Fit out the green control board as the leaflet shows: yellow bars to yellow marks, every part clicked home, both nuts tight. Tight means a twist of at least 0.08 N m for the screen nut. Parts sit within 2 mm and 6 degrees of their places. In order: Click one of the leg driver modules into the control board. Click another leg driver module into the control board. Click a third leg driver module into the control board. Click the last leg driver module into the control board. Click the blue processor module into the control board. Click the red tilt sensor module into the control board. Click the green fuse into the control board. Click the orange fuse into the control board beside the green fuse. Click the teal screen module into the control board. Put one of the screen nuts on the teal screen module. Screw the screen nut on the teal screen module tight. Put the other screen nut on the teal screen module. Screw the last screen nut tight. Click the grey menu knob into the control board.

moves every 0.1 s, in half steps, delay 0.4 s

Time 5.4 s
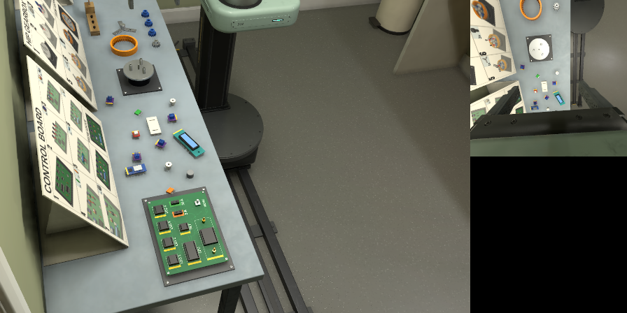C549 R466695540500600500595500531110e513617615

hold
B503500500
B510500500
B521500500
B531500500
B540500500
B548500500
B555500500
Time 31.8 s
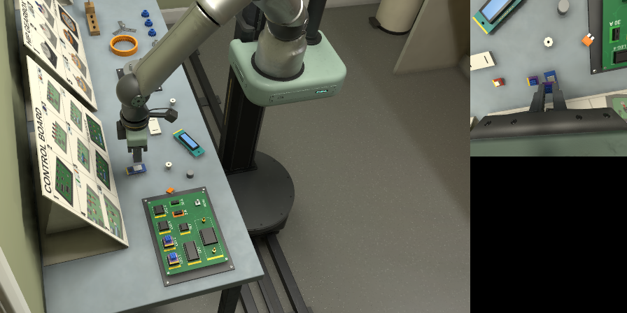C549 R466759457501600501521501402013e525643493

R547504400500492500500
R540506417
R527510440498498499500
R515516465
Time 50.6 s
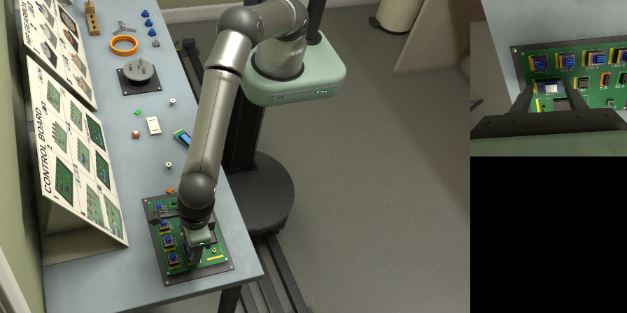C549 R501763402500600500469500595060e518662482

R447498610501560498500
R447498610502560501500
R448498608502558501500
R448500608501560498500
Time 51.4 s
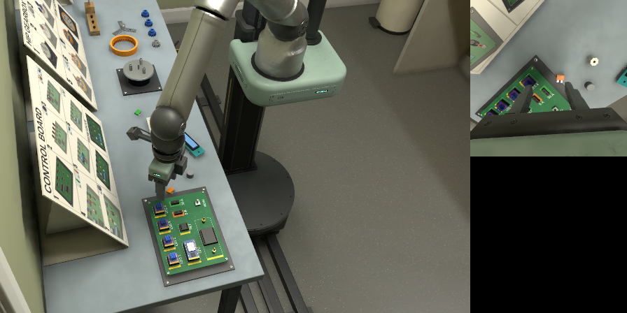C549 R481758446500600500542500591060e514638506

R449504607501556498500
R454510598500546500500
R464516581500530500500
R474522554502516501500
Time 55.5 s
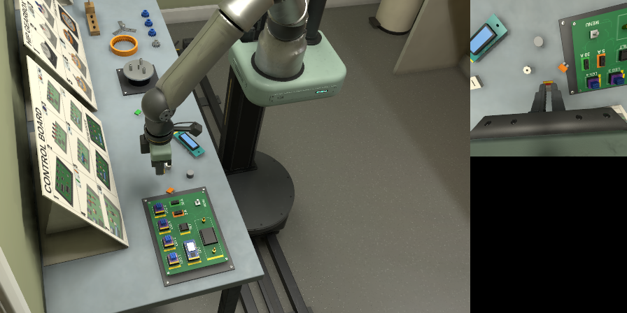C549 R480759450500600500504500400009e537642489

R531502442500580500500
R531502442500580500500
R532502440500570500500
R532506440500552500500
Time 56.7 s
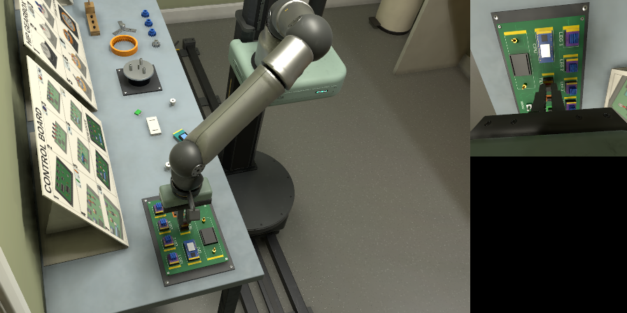C549 R496762418500600500405500469009e555661472

R497506501
R500508500
R500510500e504512493
R500512500e504512493
R500514500
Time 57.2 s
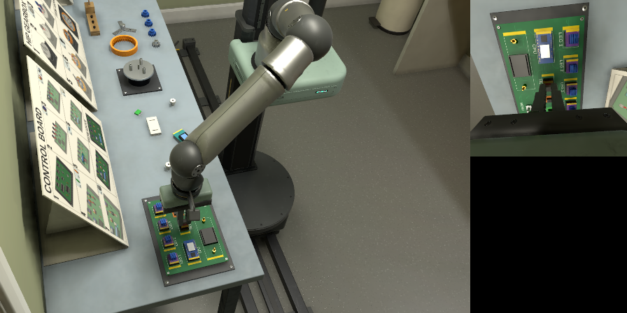C549 R496762418500600499405500468009e555661472

R500518500
R500518500
R500510500
R500500500
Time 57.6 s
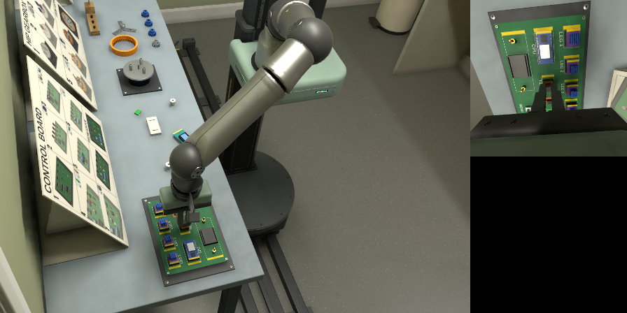C549 R496764418500600499405500468009e555662471

R500498500
hold
hold
R500498500500500500517
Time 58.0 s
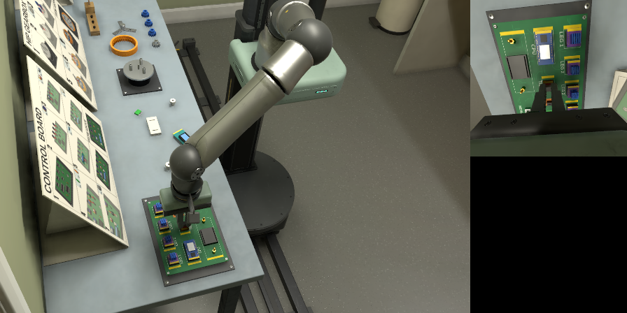C549 R496765418500600499405500468009e555662471

hold
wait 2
R498496503
R495486509
R489482528498498499500
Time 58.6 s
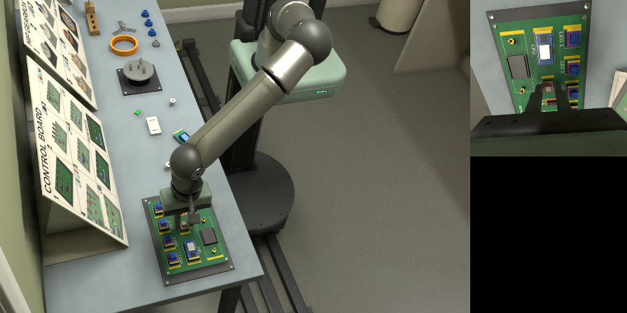C549 R496764418500600499405500468026e555662471

R477488556497494498500
R468496581491488495500
R463498594485480494500
R460498599483476493500
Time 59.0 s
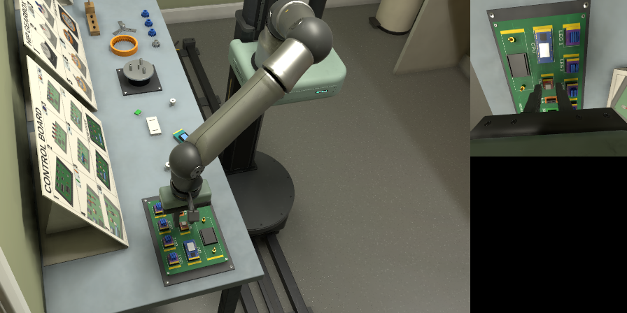C549 R495762420500600499405500468026e555659473

R459500601483474490500
R460500599484474488500
R459498601484474488500
R459500601482474487500
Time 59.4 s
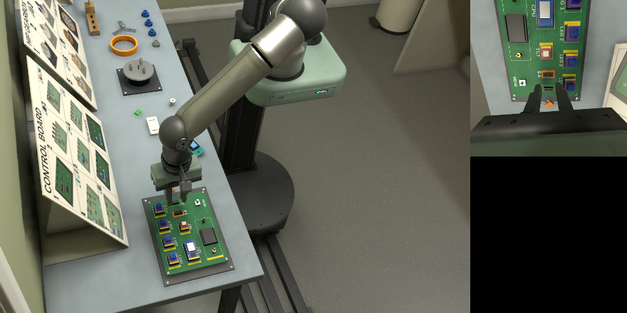C549 R488761438504599491410500457026e545646483

R460500599483474486500
R461500602486472485500e426502541
R461500602486472485500
R459502601487474483500
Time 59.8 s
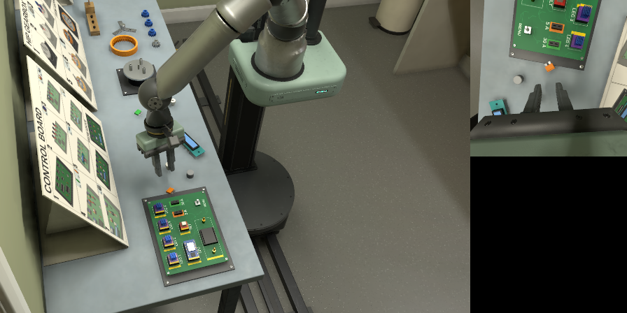C549 R479761460515597479420500440026e527639496

R458500603487474483500
R459500601488474484500
R461504602489474482500
R464508592493480484500
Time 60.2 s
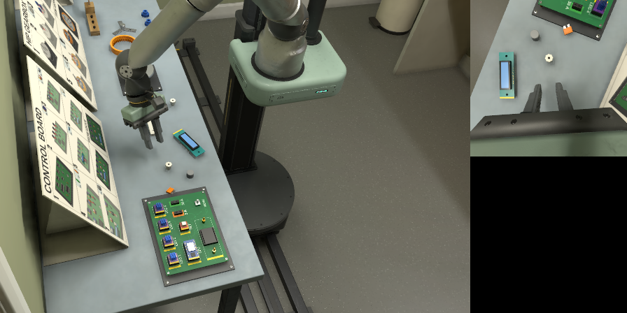C549 R471761483531591473434500425026e510641506

R470512573496488491500
R481516549
R489520528
R496516511500500500500
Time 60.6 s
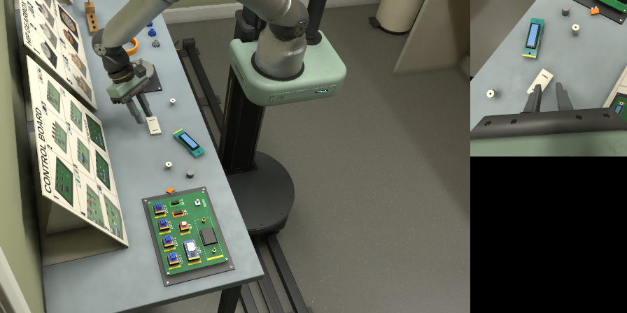C549 R462762506547584472449500414026e494648515

R499508502
hold
hold
R496508500500498500500
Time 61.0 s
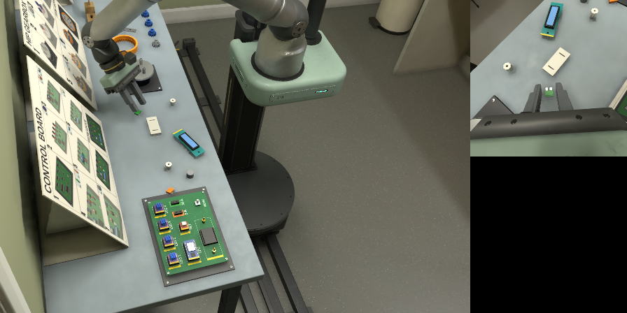C549 R458765515551582473453500412026e489652518

R494514499500496500500
R496516500
R498514499
R500508500
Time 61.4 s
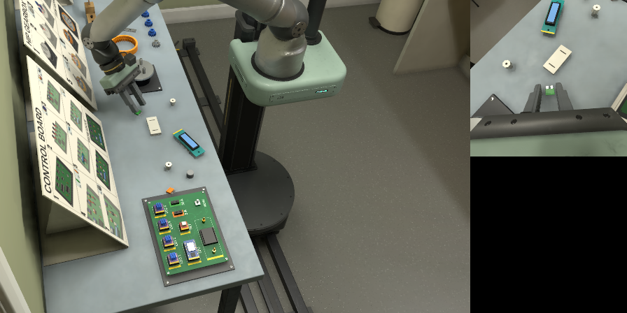C549 R458766515551582473453500412026e489653518

R500504500
hold
hold
hold
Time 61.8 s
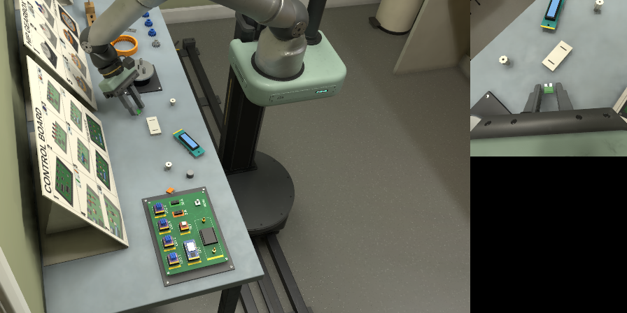C549 R457769515551582474454500411026e487655517

R500500500500500500474
hold
hold
hold
R500498500
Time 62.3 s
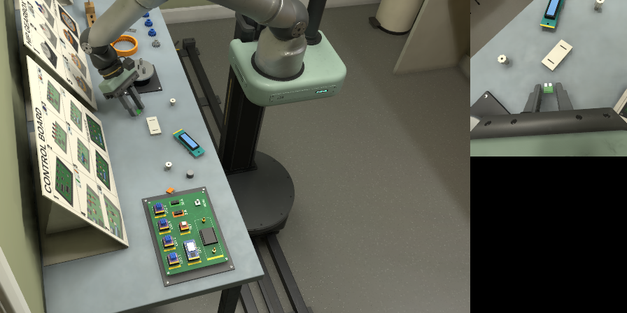C549 R457770515551582474454500411023e487655517

R501486498
R504474493502502504500
R513462468507506511500
R524458442513512521500
R531468425521520532500
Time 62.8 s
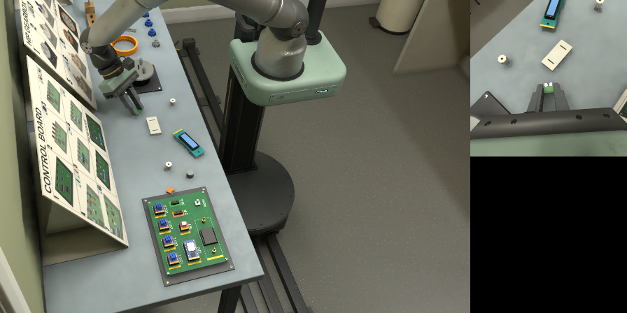C549 R457768515551582474454500411018e488655517

R534482420526524540500
R536492417529524542500
R534496416532526541500
R533500417534526538500
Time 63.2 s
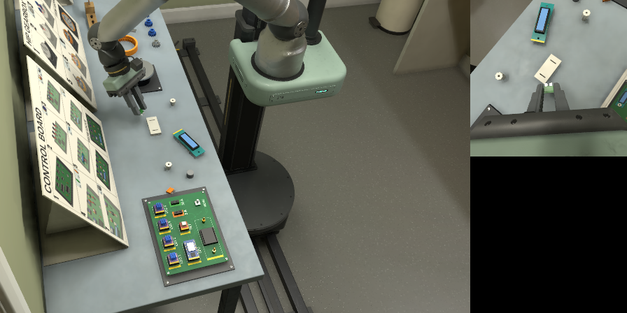C549 R462761504535591478446501416018e504642511

R535502418535524536500e634534406
R535502418536524534500
R533500417537524532500
R532500419540524532500
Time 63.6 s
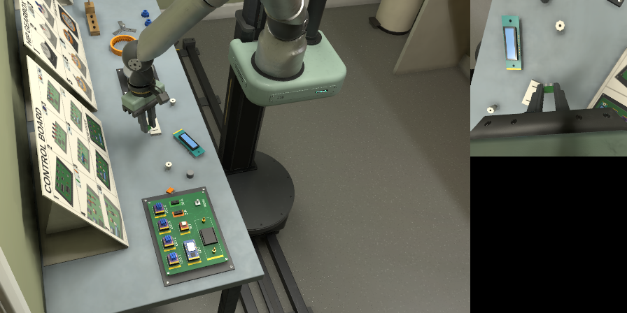C549 R469759485503600498430501428018e530637497

R535500418542524528500
R535502418541524525500
R532502419542526524500
R532502419544526520500
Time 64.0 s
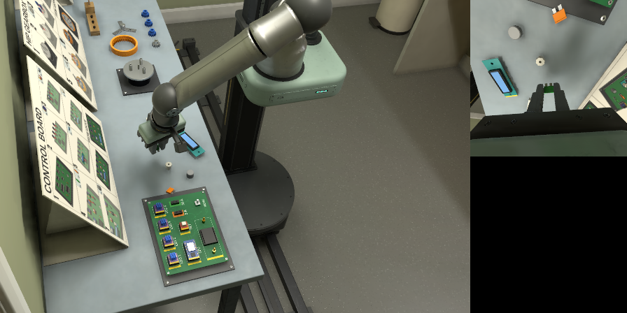C549 R476759467481594527418500443018e559655476

R533504422543524517500
R529508432534518512500
R526512441524512507500
R516514459511508501500
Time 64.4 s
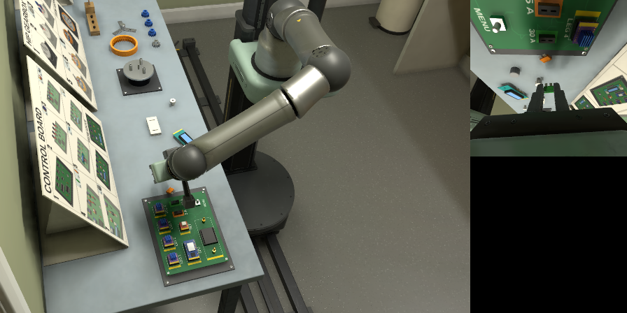C549 R485759446473573563408500461018e568682464

R507518479503504499500
R504512493501502498500
R501506498
hold
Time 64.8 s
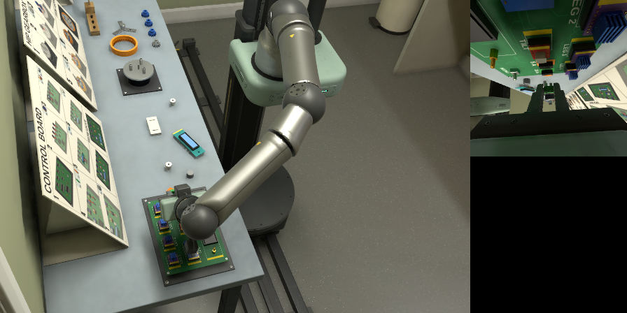C549 R490761435474561575405499468018e557700461

hold
hold
hold
R500502500
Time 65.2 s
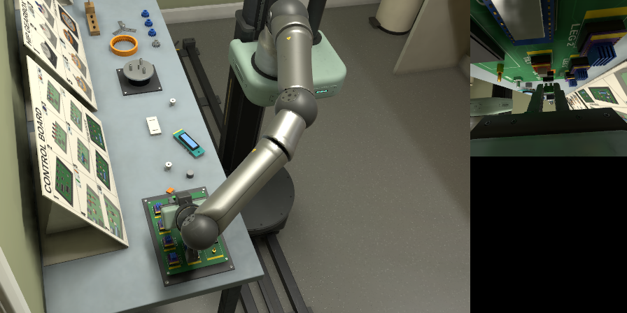C549 R490762434475561575405500469018e556702461

R498506499
R498508499
R500510500
R500512500
R500516500
R500518500
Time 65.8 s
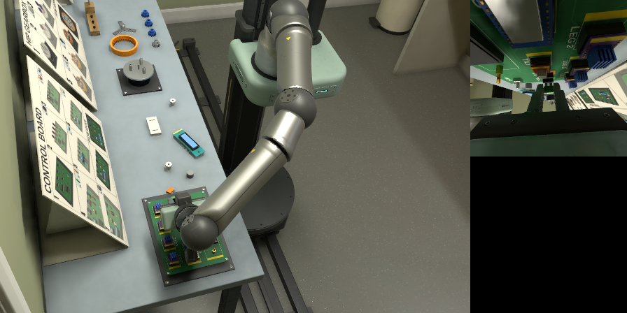C549 R490763434475561575405500469018e555703461

R500518500
R500508500
R500502500
R500500500
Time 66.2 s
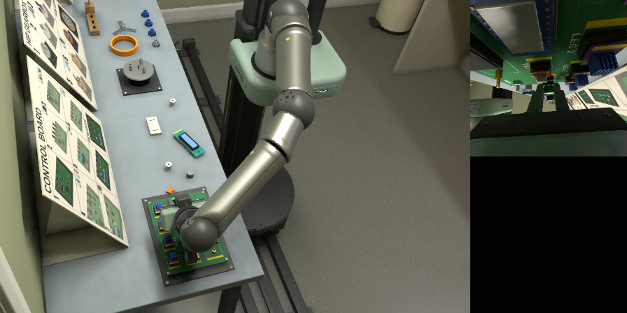C549 R490765434475560576405500469018e555704461

hold
hold
R500500500500500500515
R500500500500500500510
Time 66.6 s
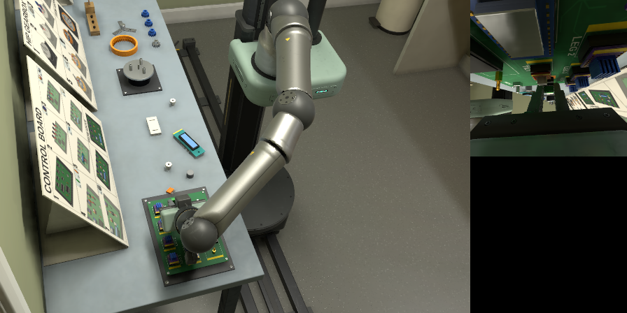C549 R490765434475561575405500469018e555703461

hold
hold
hold
hold
R500500500500500500505
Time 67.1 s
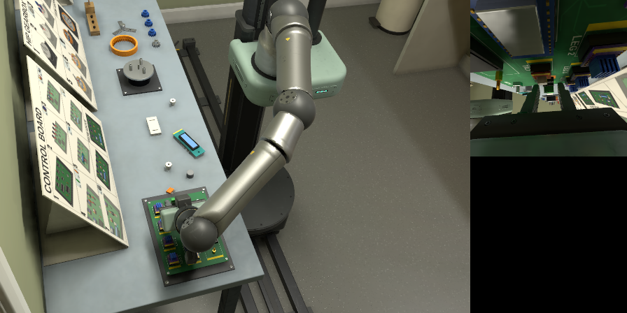C549 R490765434475561575405500469033e555703461

hold
R500494500
R500482500
R498476503489492496500
R496478507466480490500
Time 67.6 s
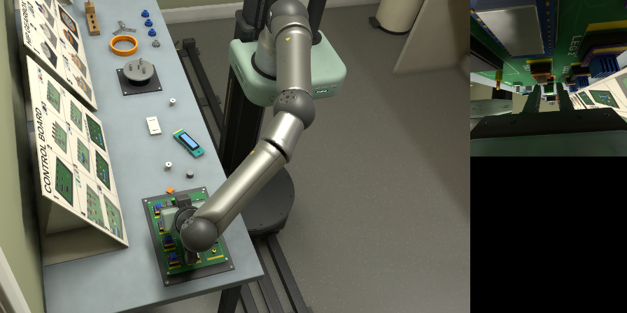C549 R490765434475561575405500469028e555703461

R498482512448472482500e583380524
R497488514439466477500e562360540
R496494516437464473500e521348553
R496496519436462466500e471346564
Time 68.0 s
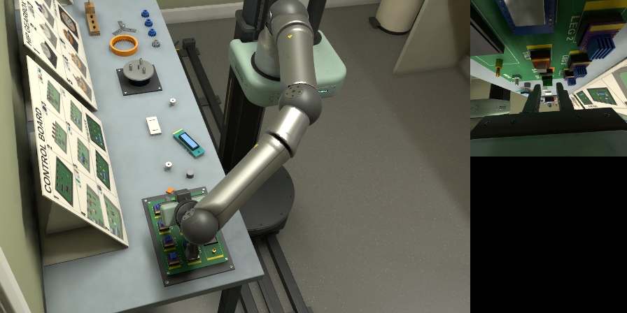C549 R489761435473570566407500462028e562693462

R494500519438464463500e419356574
R494500519442466460500
R495500518446468458500
R496500516448468454500
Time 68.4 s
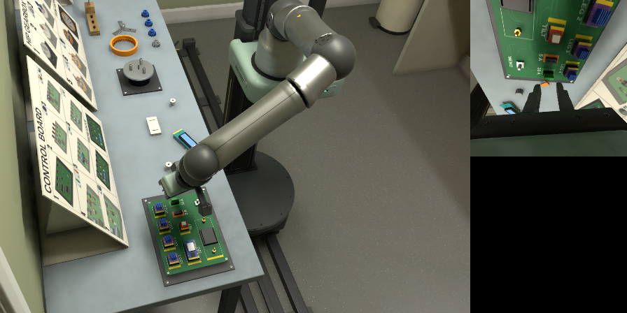C549 R489759439480596518420495440028e567661472

R494504515452468450500
R492506514455470445500
R494510510458472444500
R494514510464474445500
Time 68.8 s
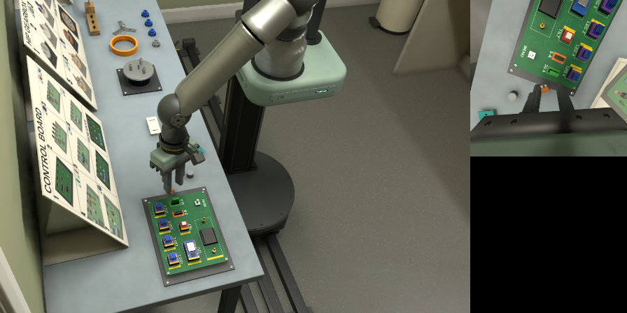C549 R488760443512596475435489425028e537641490

R498516508474480456500
R497520505485488473500
R501518503493496487500e477536492
Re495516493
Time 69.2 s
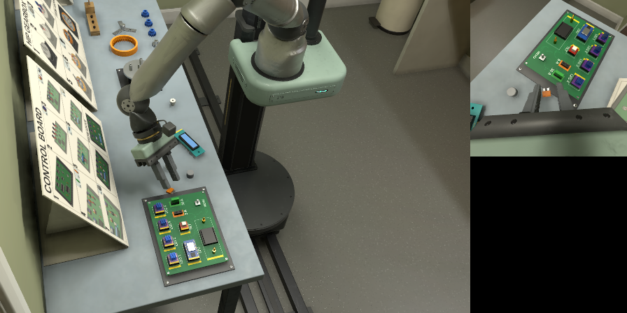C549 R487761445553572456447487416028e509651496

hold
R499500502
hold
hold
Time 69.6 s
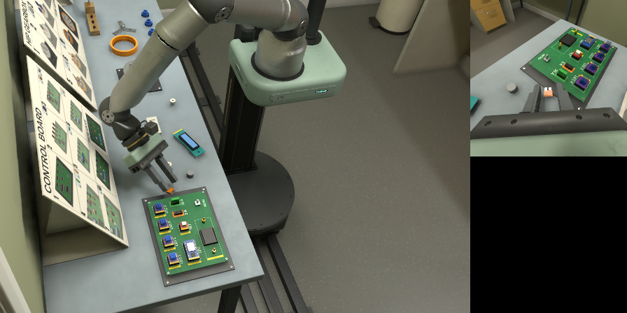C549 R487765446564561454450488414028e502659495

R500508500500502500500
R498516499500504500500
R498518499
R500516500
R500510500
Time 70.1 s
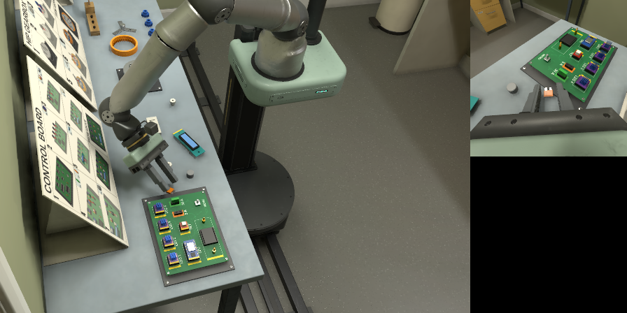C549 R486765446564561454450488414028e502659495

R500504500
hold
hold
R500500500500500500472
